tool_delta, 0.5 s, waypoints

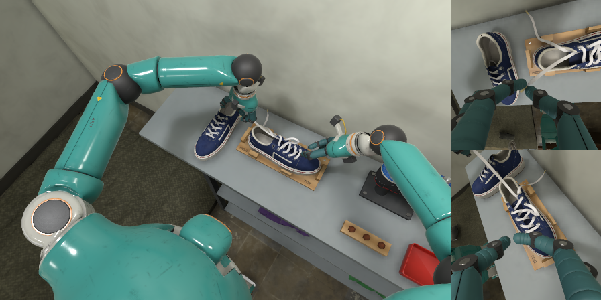R 185 754 344, -49 81 31, 81 29 51, 30, tips 0 -32 145, 12 -8 133, -12 37 146. L -24 718 452, -9 99 9, 71 13 -69, 30, tips 0 7 144, 12 -7 146, -12 -72 147. Base. Camera 1693, -9 90 42, 99 10 0

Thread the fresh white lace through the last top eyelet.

R501499501500500500499t500500500i500500500m500501500 L484470473508495502499t500499500i500501500m500500500 B500500500
